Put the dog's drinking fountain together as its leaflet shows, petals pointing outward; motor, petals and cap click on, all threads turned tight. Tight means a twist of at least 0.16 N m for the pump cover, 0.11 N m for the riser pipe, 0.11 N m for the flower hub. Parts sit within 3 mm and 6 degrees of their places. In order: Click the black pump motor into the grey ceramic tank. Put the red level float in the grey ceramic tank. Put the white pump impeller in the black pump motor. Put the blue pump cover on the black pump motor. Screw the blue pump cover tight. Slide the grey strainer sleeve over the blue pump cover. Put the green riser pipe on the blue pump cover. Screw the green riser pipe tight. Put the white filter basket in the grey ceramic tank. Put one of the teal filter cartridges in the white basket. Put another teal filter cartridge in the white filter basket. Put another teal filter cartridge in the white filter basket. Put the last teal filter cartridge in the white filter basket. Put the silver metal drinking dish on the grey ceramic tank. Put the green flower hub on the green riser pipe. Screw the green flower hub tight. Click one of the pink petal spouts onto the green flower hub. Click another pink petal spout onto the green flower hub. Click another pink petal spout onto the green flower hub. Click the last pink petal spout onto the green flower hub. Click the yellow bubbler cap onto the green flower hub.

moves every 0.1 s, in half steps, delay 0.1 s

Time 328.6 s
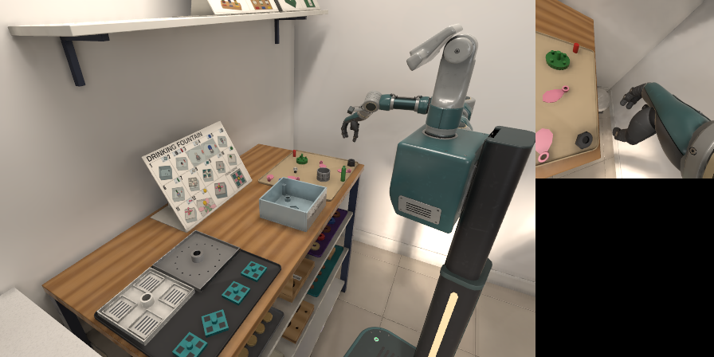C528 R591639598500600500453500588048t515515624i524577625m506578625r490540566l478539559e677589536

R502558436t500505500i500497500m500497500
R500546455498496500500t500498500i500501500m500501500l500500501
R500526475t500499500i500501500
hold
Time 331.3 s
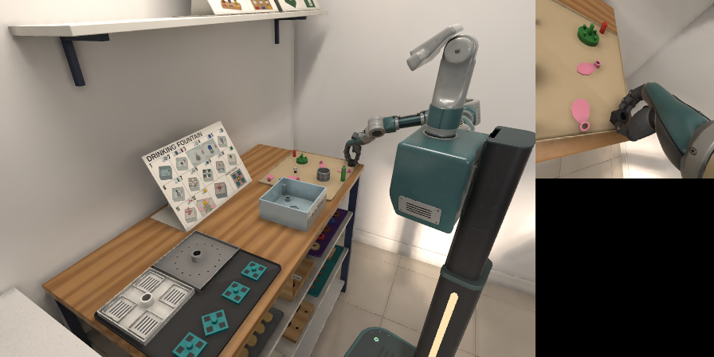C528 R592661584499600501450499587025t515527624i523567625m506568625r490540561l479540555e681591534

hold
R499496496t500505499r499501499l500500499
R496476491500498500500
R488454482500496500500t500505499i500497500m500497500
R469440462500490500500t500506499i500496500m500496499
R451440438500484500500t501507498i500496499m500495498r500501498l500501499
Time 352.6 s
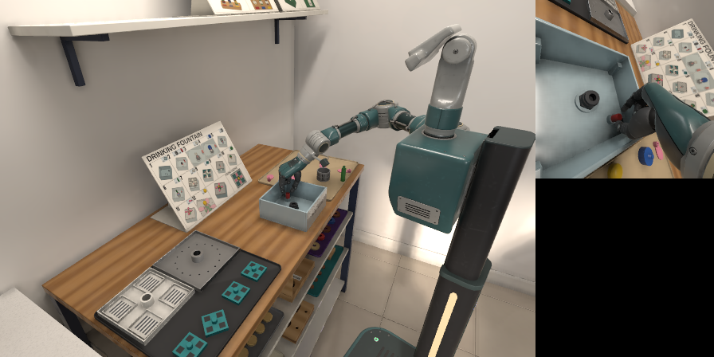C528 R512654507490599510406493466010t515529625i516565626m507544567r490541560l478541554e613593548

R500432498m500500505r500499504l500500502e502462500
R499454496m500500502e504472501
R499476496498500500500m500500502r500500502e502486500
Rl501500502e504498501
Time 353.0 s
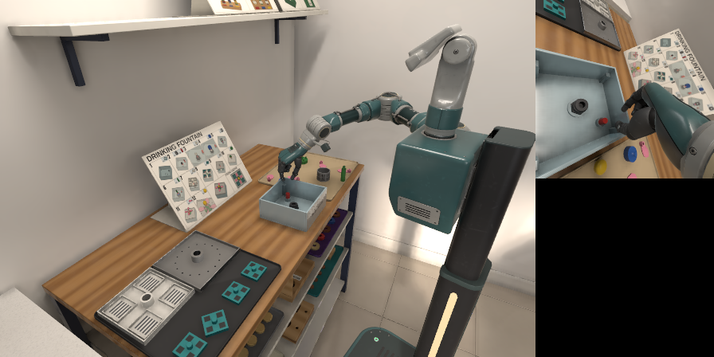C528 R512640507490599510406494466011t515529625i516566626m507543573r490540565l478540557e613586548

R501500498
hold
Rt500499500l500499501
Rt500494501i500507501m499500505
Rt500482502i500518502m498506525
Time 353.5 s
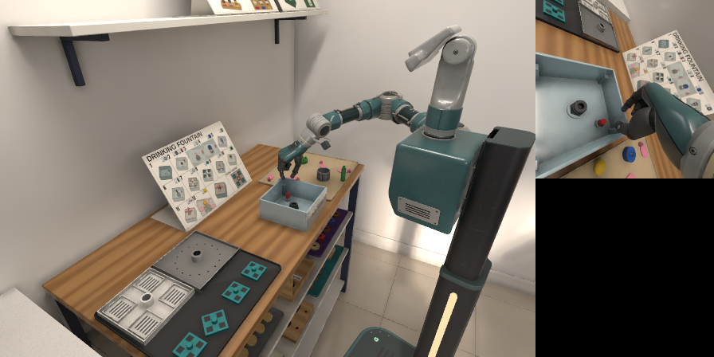C528 R512639507489599509406493466011t515529625i516566626m507543574r490540566l479540559e614585548

Rt500469500i502530500m498530544
Rt500467497i506529498m497551541
Rt500477497i508520497m499551523
Ri506510498m503534506
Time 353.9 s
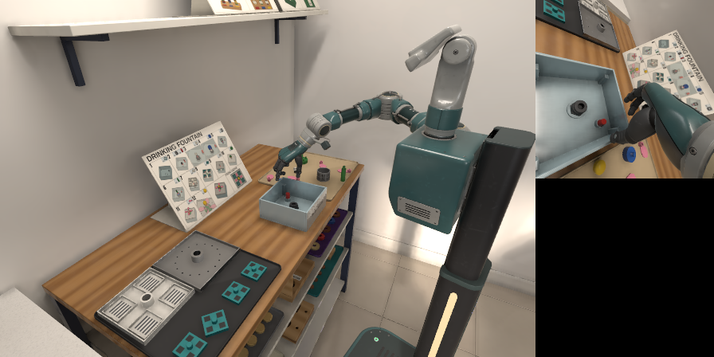C528 R512639507489599509406493466070t515499625i518596626m503572619r490540566l478539559e614585548

Rm503516500
hold
hold
R503498514t500508502i500497501m500496500
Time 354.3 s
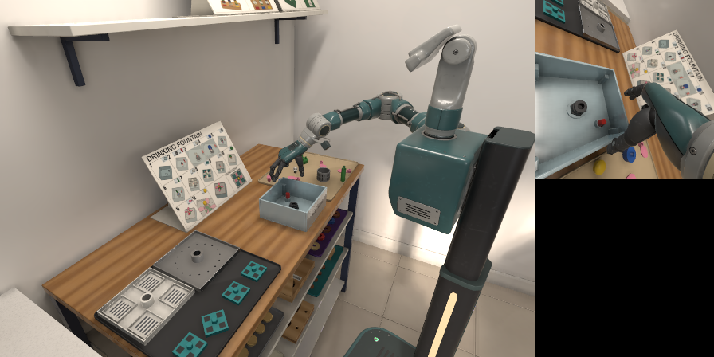C528 R512639507489599509406493466096t515488623i524606624m506606625r490540566l478539559e614585548

R508496533500502498500t500514501i500491501m500490500
R513502563497504497500t500515501i500489501m500488500
R516510585497504495500t500511500i500488500m500488500
R518518596495504495500t500511500i500489500m500488500
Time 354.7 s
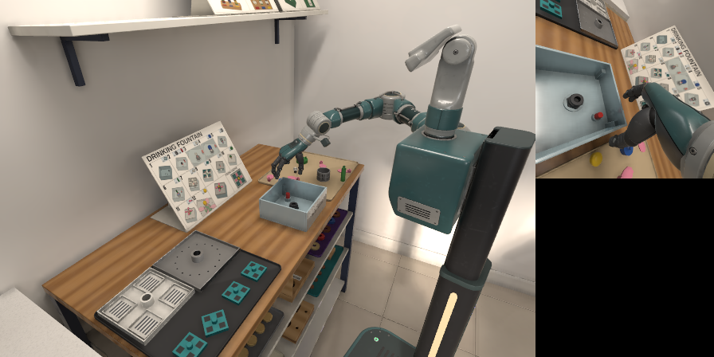C528 R514639515491599508406494467081t515501624i524596626m506597625r490540566l478539559e617586549

R519520598495504495500t500513500i500489500m500488500
R521520598497504495500t500512500i500489500m500488500e524514505
R520520596497502497500t500510500i500489500m500488500e519510502
R518522596497504497500t500502500i500494500m500495500
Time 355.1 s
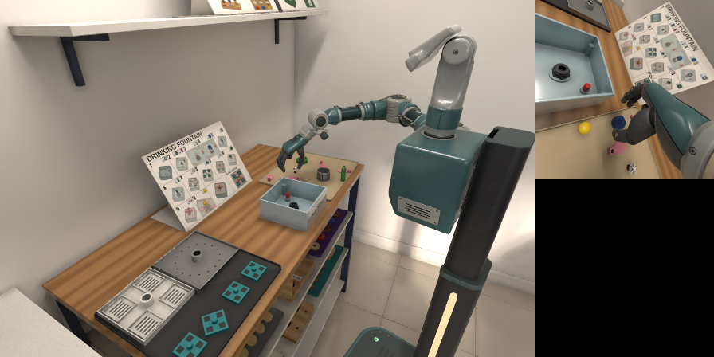C528 R518643536495600505405496470052t515515625i524582626m506581625r490540566l478539559e624589550

R518524596497504495500t500502500i500494500m500495500
R518522594497504495500i500497500m500498500
R518524588497504495500t501514497i499492498m500492498r500500498l501500499
R514526571497502497500t500502500i500498500m500499500r501500500l501500500
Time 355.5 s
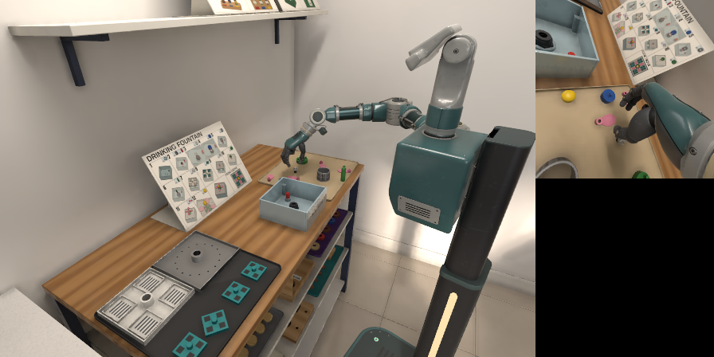C528 R521648557498600501404498472039t515520625i524573626m506574625r490540566l478539559e625593550

R509524547i500501500
R505516521r500500501
R503502505500502500500l500500501
R501498496
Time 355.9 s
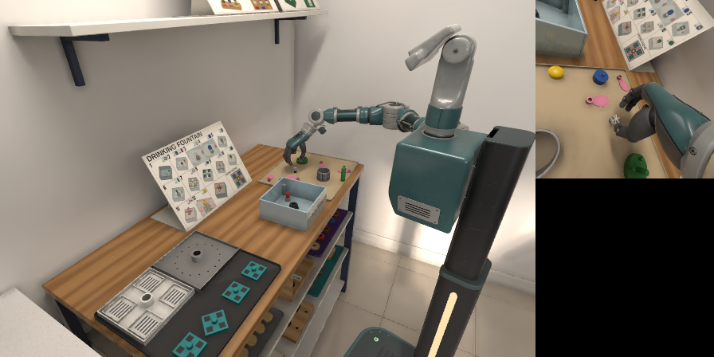C528 R523653568499600500404499473035t515522624i523572625m506572625r491540566l479539559e623597550

hold
R499502496502500500500
R500510498
R501522498
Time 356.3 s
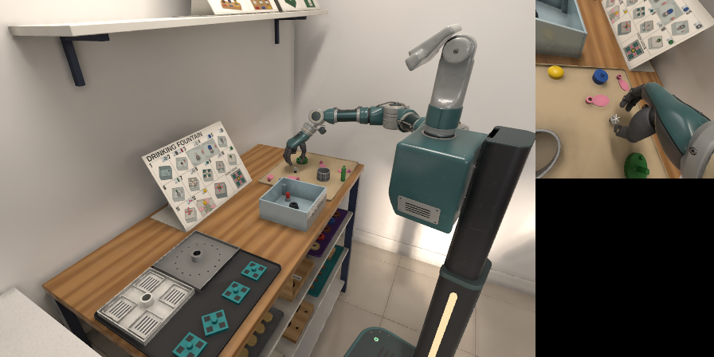C528 R524653568500600500403499474036t515522625i523572625m506572625r490540566l479539560e623597550

R501528498
R500526498t500504500i500498500m500497500
R499524496t500509500i500492500m500492500e493508497
R501520496t500511500i500489500m500488500e494504499
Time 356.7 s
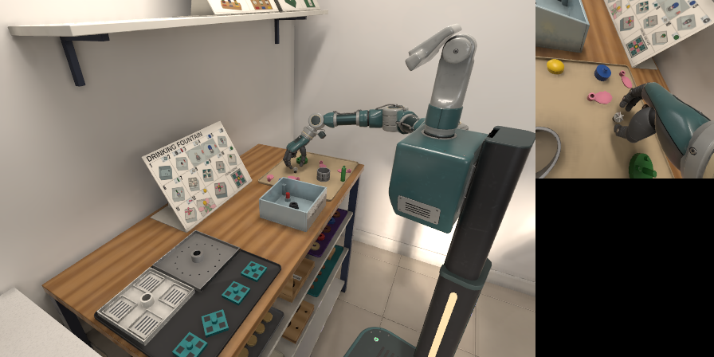C528 R524659569500600500403500474035t515523625i523572625m506572625r490540566l479539560e623600549

R501510496t500505500i500490500m500495500
Rt500504500i500495500m500495500
Rt500503499i500501500m500499499r500500499
Rt501506498i500501499m500498499r500500497l500500498
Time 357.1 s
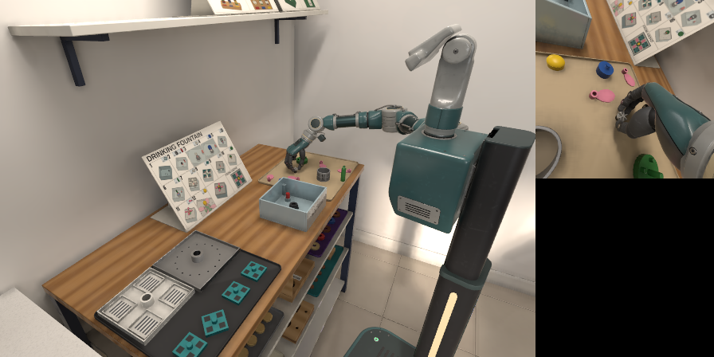C528 R524661568500600500403500474017t515530625i524562626m506563626r490540566l479539560e622600549

Ri500500499
Rt500505499i500496499m500496499r500500497l500500497
Rm500495499r500500497
Rl501500498
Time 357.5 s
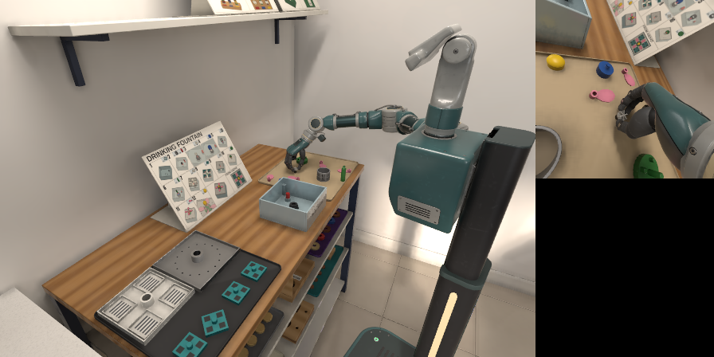C528 R524661568500600500403500474016t515532624i524563625m506563625r490540563l479539557e622600549

Rt500506499i499498500r500501498l500501498
hold
R499494496
R498468492
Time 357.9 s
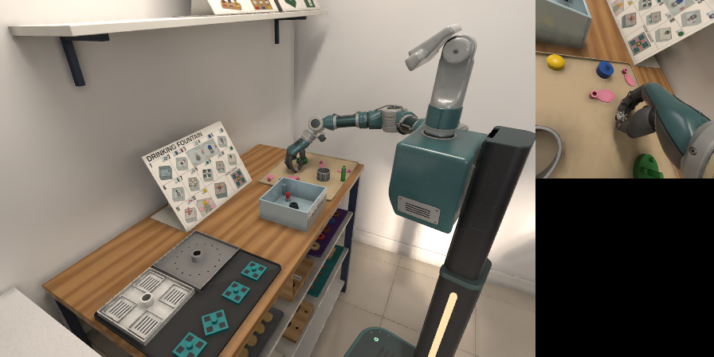C528 R524661568500600500403500474015t515532625i524562625m506562626r490541560l478540555e622600549

R498440484500502500500
R497424460500508500500
R495424433500512500500
R491434410500516500500e519456504
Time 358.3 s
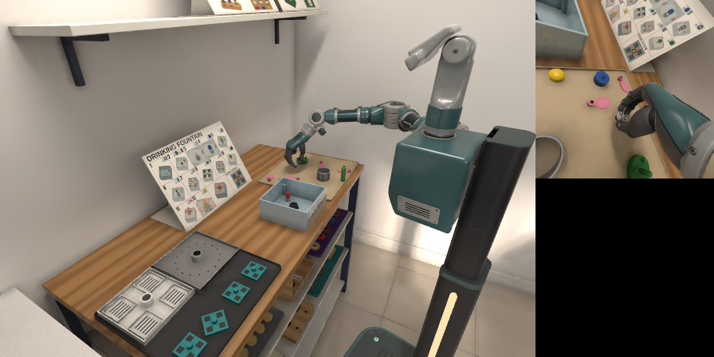C528 R523651565500600500403500476015t515532625i524562626m506562626r490541560l478541555e625595550

R489450398500520500500t500507498i500497499r500501499l501500499e513458501
R489464390500522498500t500508498r500501498e502464500
R488472388500522498500m500496498l500500498e489468498
R490480385498520500500r499501498e479474497
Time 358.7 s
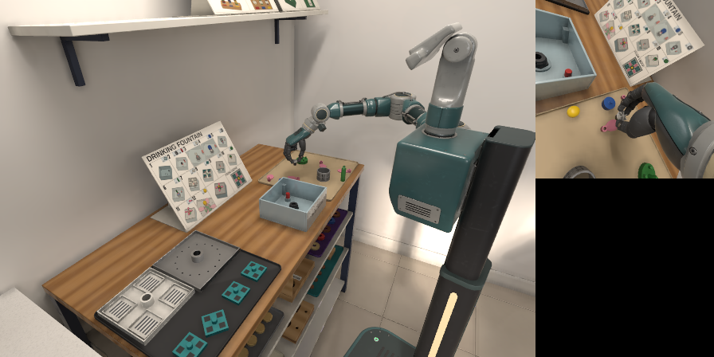C528 R521640545500600500401500490015t515532625i524562625m506562626r490542559l479541554e627586550

R489484383498522500500
R489490383498522500500l500501499
R487498384500522498500
R487506384500522498500
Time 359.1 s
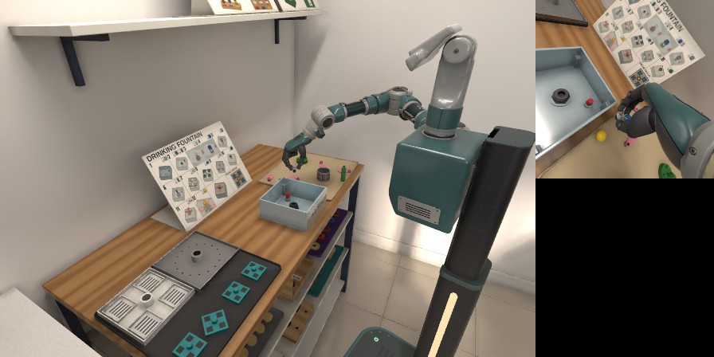C528 R520637521500600500400500505015t515532625i524562625m506562625r490542558l478541552e621581549

R488516386500522500500e425498485
R491534397500520500500e421508479
R494550413500516500500e427520478
R497558443500510500500
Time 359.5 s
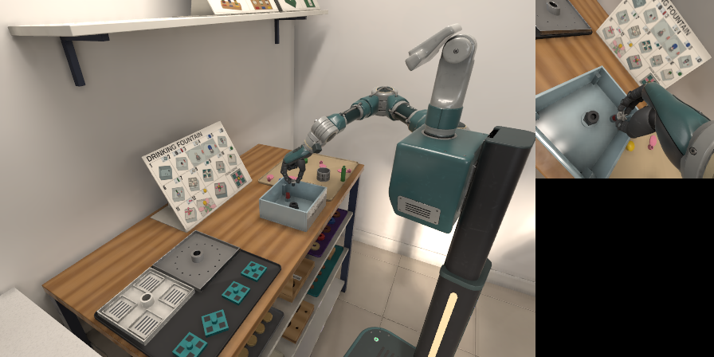C528 R517641498501600500402501520015t515532625i524562625m506562625r490542557l478542552e605581546

R500552471500506500500t500507498
R500532490t500506498i499498499m500497499r500500501l501499501
hold
Rr500499501l501499501
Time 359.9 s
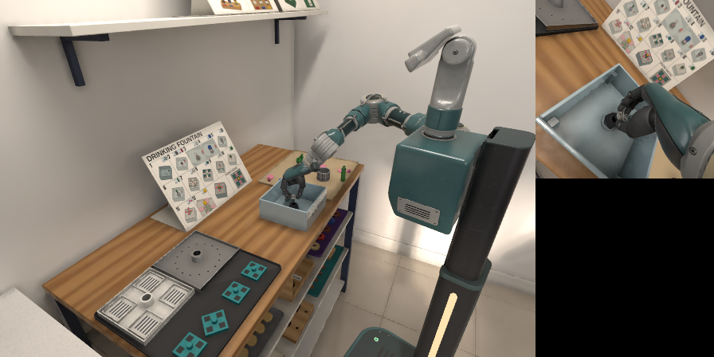C528 R517651490501600500403501526015t515532625i524562625m506562625r490542558l478541552e598587544

R501500498r500499501l500500501
hold
R501506498
R501512498501500498500
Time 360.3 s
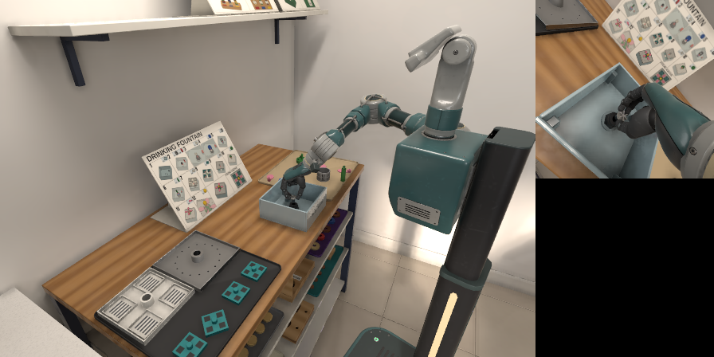C528 R517651490501600500403501526015t515532624i523562625m506562626r490541559l478541554e598587544

R501516498
R501518498
R501520498502500500500
R501520498
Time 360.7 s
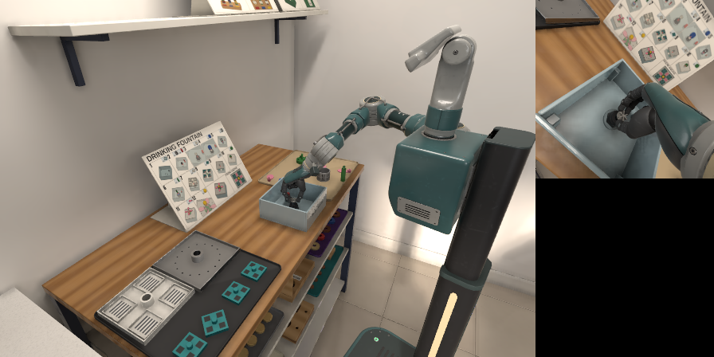C528 R517655491502600500403502526015t515532624i523562625m506562626r490541559l478541554e597589543

hold
hold
R499502496m500496499
hold
